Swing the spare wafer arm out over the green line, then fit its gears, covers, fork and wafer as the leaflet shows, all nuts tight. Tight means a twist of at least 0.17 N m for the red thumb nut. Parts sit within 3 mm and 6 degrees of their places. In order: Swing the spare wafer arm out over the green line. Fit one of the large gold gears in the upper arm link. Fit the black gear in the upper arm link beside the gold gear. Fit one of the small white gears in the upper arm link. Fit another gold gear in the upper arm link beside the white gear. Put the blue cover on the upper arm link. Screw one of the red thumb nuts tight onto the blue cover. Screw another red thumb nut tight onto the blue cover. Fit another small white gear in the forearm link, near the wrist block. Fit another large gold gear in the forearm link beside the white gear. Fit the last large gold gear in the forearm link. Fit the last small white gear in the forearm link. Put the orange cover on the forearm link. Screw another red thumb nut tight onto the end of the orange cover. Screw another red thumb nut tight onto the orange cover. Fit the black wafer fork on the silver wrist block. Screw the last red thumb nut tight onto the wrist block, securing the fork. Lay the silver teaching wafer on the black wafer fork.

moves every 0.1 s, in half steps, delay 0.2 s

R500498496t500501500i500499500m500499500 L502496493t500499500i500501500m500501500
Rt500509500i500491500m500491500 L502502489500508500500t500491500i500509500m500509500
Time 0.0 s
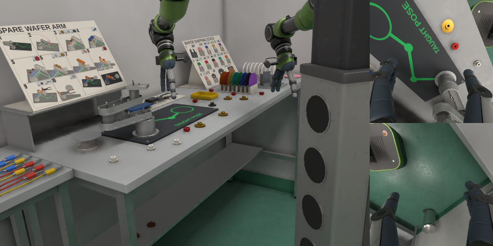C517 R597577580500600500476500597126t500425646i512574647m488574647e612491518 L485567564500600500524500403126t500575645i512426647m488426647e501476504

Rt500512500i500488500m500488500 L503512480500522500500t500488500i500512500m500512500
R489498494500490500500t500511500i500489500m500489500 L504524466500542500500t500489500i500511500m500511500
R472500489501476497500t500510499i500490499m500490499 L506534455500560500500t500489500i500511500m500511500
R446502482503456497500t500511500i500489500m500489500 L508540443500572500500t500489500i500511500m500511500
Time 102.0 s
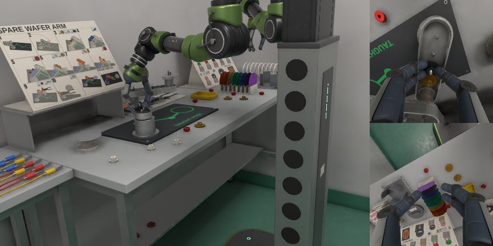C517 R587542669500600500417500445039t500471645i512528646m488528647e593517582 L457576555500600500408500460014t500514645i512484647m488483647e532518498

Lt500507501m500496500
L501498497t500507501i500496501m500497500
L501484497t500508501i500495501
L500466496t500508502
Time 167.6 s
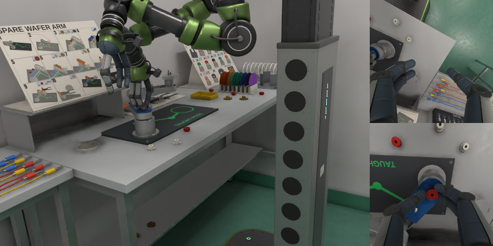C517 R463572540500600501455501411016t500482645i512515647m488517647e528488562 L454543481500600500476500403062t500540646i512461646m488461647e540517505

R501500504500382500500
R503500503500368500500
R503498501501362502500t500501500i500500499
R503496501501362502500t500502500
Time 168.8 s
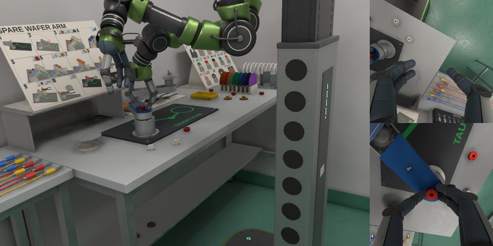C517 R463572540502600501600498493021t500480644i512517647m488520648e557511578 L454543482500600500476500403062t500540646i512461646m488461647e539517505

R502498499499478503500
hold
Rt500503500
hold
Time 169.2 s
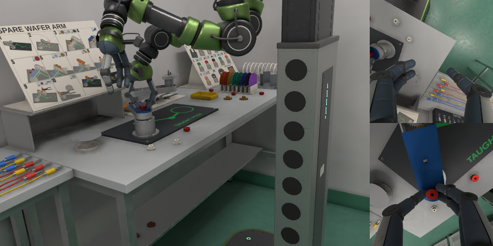C517 R462572540500600501597500525020t500481644i512517647m488520648e558512580 L454543481500600500476500403062t500540646i512461646m488461647e539517505

Rt500498501i500496500m500493499
Rt500497501i500495500
Ri500495500m500493499
Rt500503499i500499499m500498499
Rt500508498i500496498m500495498
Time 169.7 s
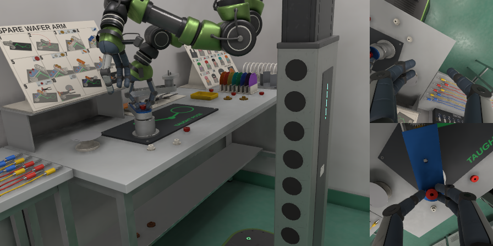C517 R463572540500600501597500525019t500479645i512515647m488516647e558512580 L454543481500600500476500403062t500540646i512461646m488461647e539517505

Rt500512496i500493497m500492496
R502498499500506500500t500510497m500491496
R503498501500542500500i500492497m500490496
R503498503500582500500t500509497i500491497
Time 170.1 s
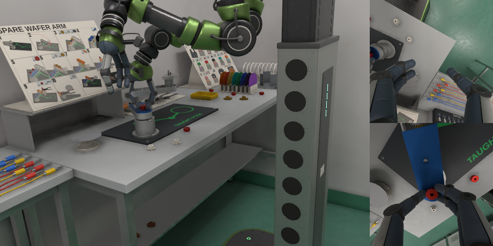C517 R463572540500600501597500525016t500482645i512515646m488516647e558512580 L454543481500600500476500403062t500540646i512461646m488461647e539517505

R503498503500616500500i500492497
R503498501500632500500
R503498501503638501500
R503498501503640501500
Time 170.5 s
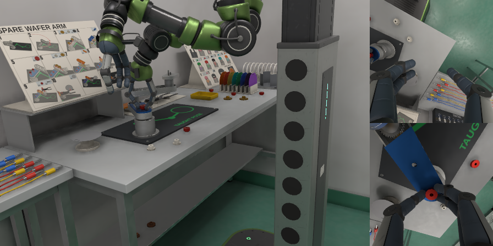C517 R463572540501600500597499474016t500482645i512514646m488515646e555510576 L454543481500600500476500403062t500540646i512461646m488461647e539517505

R501496502503640501500
R501496502503640501500
R501496502503640501500
R503496503504640500500
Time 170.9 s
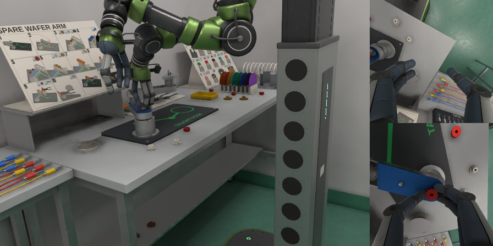C517 R463572540501600499552499414016t500482645i512514646m488515646e545503569 L454543481500600500476500403062t500540646i512461646m488461647e539517505

R503496503504640499500
R503496503504634499500
R503496503502598499500
R504496505502558499500
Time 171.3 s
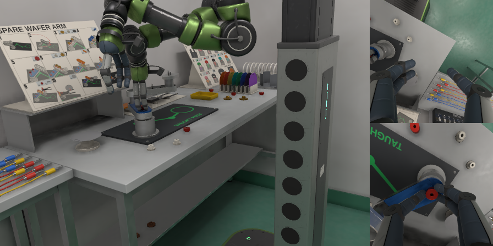C517 R463572540501600500479500402016t500482645i512514646m488515646e531491563 L454543481500600500476500403062t500540646i512461646m488461647e539517505

hold
R503496503
hold
hold
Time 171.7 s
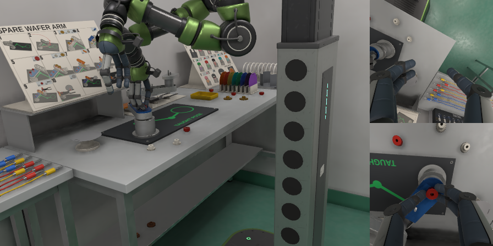C517 R463572540501600501455502411016t500483645i512515646m488516647e527486562 L454543481500600500476500403062t500540646i512461646m488461647e540517505

R503498501500500500500
hold
hold
hold
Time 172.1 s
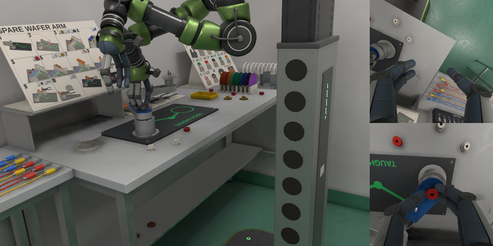C517 R463572540501600502455502411016t500483645i512515646m488516647e526485561 L454543481500600500476500403062t500540646i512461646m488461647e540517505

R503498503498496501500t500507497i500492497m500491497
R503496503496484501500t500503499i500497499m500496499
R501498504496450501500t500499500i500501500m500501500
R501498502496412501500t500498500i500502500m500502500
R501498502496382501500t500497500i500501500
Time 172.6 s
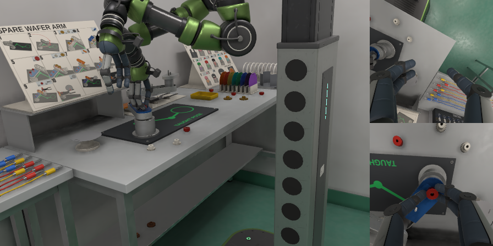C517 R463572540501600501458502409017t500483645i512516647m488517647e528488562 L454543481500600500476500403062t500540646i512461646m488461647e540517505

R503498501498368501500
R503498501500362500500m500501500
R503498501501362502500t500501500
R503498501501362502500
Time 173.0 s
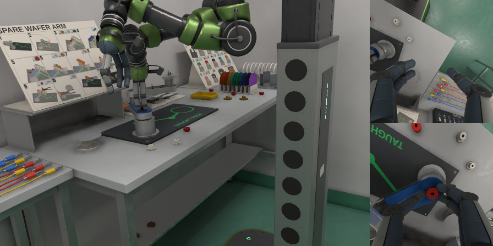C517 R463572541501600499518499402022t500480645i512518647m488518647e540499566 L454543482500600500476500403062t500540646i512461646m488461647e539517505

R501498502501362502500t500501500i500501499m500501499
R501498502499362503500i500501500m500501500
R502498499499362503500
R502496499497362503500i500501500
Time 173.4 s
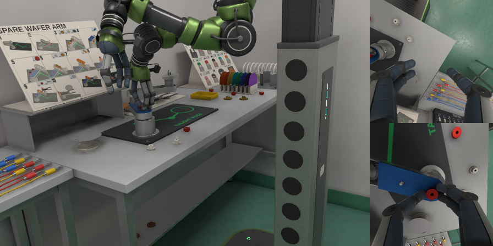C517 R463572540502600500580498441021t500480645i512518646m488519646e551508573 L454543481500600500476500403062t500540646i512461646m488461647e539517505

R500496500498368505500
R497496499498404505500
R498496501498444505500
R500498500
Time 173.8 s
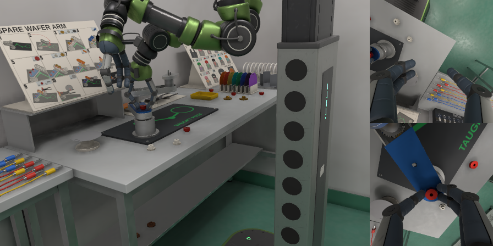C517 R463572540502600501599498510023t500480645i512519646m488520647e557511579 L454543482500600500476500403062t500540646i512461646m488461647e539517505

Rt500499500
hold
hold
Rt500503501i500496500m500495500
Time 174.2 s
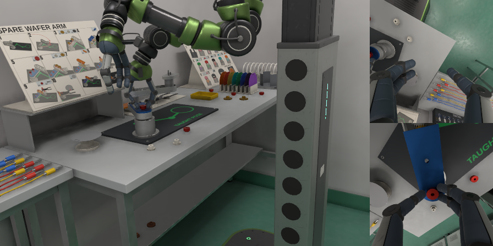C517 R462572540501600500596499526023t500480645i512519646m488520647e558512580 L454543481500600500476500403062t500540646i512461646m488461647e539517505

Rm500494500
Rt500504500i500496500
Rt500505500i500495500m500500499
Rt500504498i500498499m500496498
Rt500507497i500495498m500492497
R503498501500508500500t500507497
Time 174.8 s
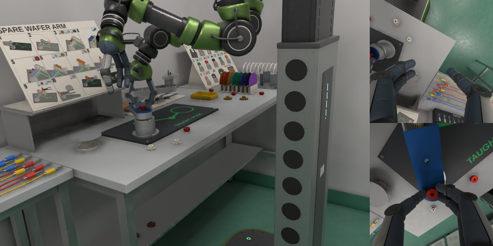C517 R462572540501600500596499526017t500483646i512516647m488518647e558512580 L454543481500600500476500403062t500540646i512461646m488461647e539517505

R504498500500544500500i500494498m500491498
R505498502500584500500
R505498502500616500500
R503498501501632502500t500509497m500492497
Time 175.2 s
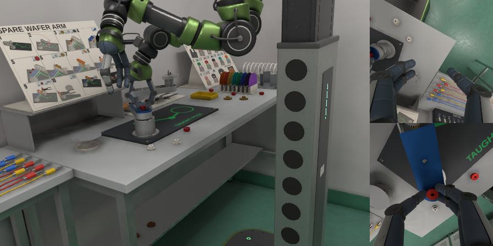C517 R462572540501600500600499509016t500483645i512515646m488516647e557511579 L454543481500600500476500403062t500540646i512461646m488461647e539517505

R503498501503640501500t500510496i500495498
R503498501503642503500t500512496i500494498m500491497
R503498501503642503500
R503498501503642501500t500511496
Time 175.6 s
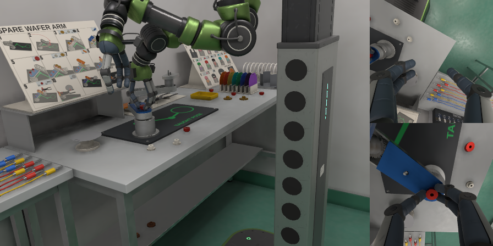C517 R463572540501600499580498440016t500483645i512515646m488516647e551507573 L454543481500600500476500403062t500540646i512461646m488461647e539517505

R503498501503642501500
R503498501502642499500
R503498501502642499500
R503496503502636499500
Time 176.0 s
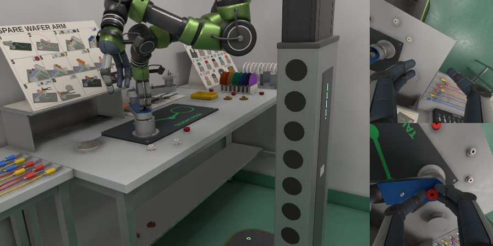C517 R463572540499600499516499401015t500483645i512515646m488516647e539499566 L454543482500600500476500403062t500540646i512461646m488461647e539517505

R503496503504600499500
hold
hold
hold
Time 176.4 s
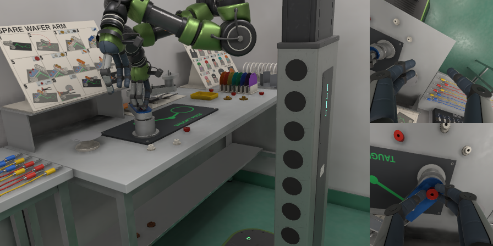C517 R463572540499600501458500409015t500483645i512515646m488516647e529489562 L454543481500600500476500403062t500540646i512461646m488461647e539517505

hold
hold
R503498501500500500500
hold
hold
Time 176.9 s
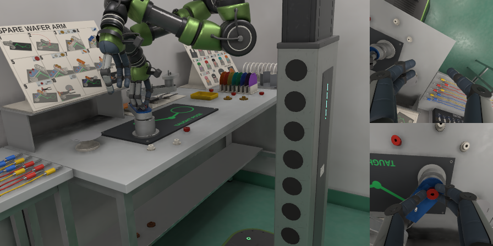C517 R463572540499600501455501411015t500483645i512516646m488516647e528488562 L454543481500600500476500403062t500540646i512461646m488461647e539517505

hold
R503498503499496498500t500508497m500492497
R501498504499486498500t500504499i500497499m500497499
R501498504499452498500t500499500i500501500m500501500
R501498502499414498500t500498500i500502500m500502500
R501498502500384500500t500497500i500503500m500503500
R503498503500368500500
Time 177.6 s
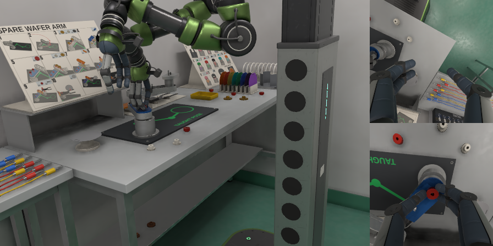C517 R463572540500600501467500406018t500482645i512517647m488517647e531491563 L454543481500600500476500403062t500540646i512461646m488461647e539517505

R503498503500364500500i500501500
R503498503503362501500m500502500
R503498501503362501500m500501500
R503498501501362502500m500500499
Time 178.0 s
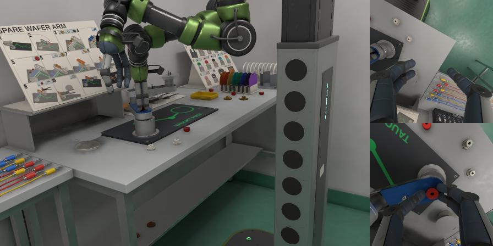C517 R463572540501600499536499407023t500480645i512519647m488520647e544502568 L454543481500600500476500403062t500540646i512461646m488461647e539517505

R503498501501362502500
R501498502499362503500
R500498500499362503500t500499500
R500498500499370503500
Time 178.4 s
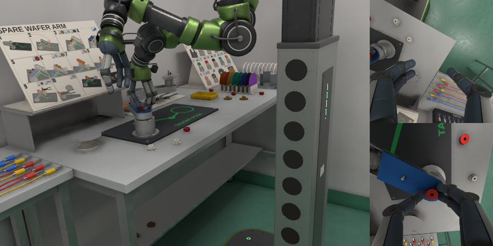C517 R463572540502600500590499457023t500480645i512519647m488520646e554509575 L454543481500600500476500403062t500540646i512461646m488461647e539517505

R499496498498404505500
hold
R500498500499476503500
hold
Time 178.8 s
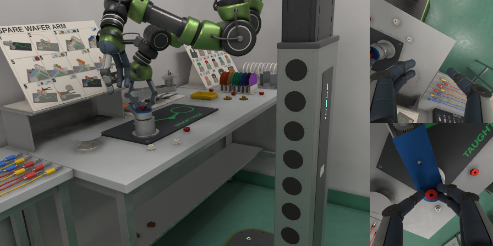C517 R462572540501600501598499520024t500479645i512519647m488520646e558512580 L454543482500600500476500403062t500540646i512461646m488461647e539517505

hold
hold
hold
Rt500504500i500496500m500496500
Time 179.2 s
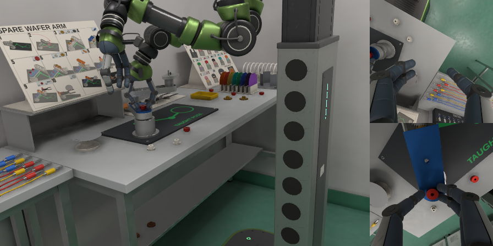C517 R462572540500600501597500526024t500479645i512519647m488520646e558512580 L454543481500600500476500403062t500540646i512461646m488461647e539517505

Rt500505500i500495500
Ri500495500m500496500
Rt500499500i500495500m500501500
Rt500502499i500498499m500498499
Rt500507497i500496498m500495498
Rt500509497i500495498m500493498
Ri500495498
R503498501500508500500t500507498
R504498500500542500500
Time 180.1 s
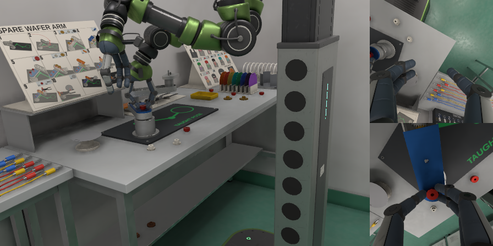C517 R462572540500600501597500526016t500483645i512515647m488518646e558512580 L454543481500600500476500403062t500540646i512461646m488461647e539517505

R505498502500584500500
R505498502500616500500
R505500502501632502500t500508497i500495498m500494498
R503498501501640502500t500510497i500495498m500493498
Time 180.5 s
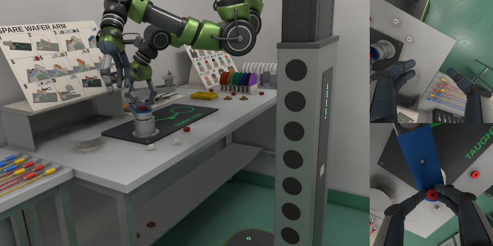C517 R462572540501600500600499501016t500483645i512514646m488517646e556511578 L454543481500600500476500403062t500540646i512461646m488461647e539517505

R503498501503642501500t500511496i500494498
R503498501503642501500
R504498500503642501500t500510496m500492497
R504498500503642501500
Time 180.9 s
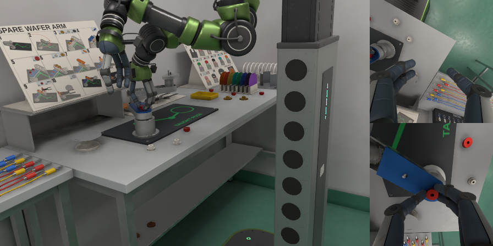C517 R463572541501600499574498432015t500483645i512514646m488517646e548505571 L454543481500600500476500403062t500540646i512461646m488461647e539517505

R504498500502642499500
R503498501502642499500
R503496501503634497500
R503496503503600497500
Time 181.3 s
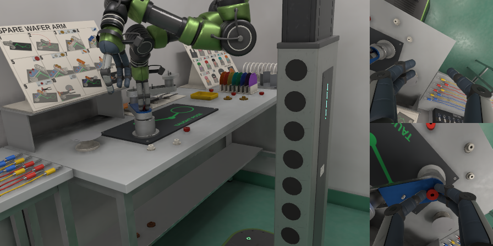C517 R463572540500600498506498400015t500483645i512514646m488517646e536495564 L454543481500600500476500403062t500540646i512461646m488461647e539517505

R503496503
hold
hold
hold
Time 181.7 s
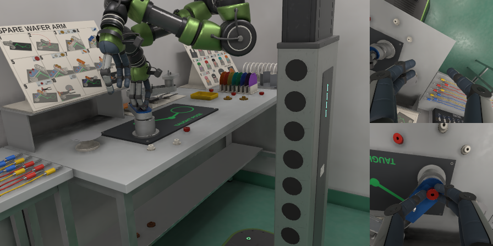C517 R463572540500600500456500410015t500483645i512514646m488517646e528488562 L454543481500600500476500403062t500540646i512461646m488461647e539517505

hold
R501498502500498500500t500507498i500494498m500494498
R501498502501486502500t500502499i500498499m500498499
R501498502501452502500t500499500i500501500m500501500
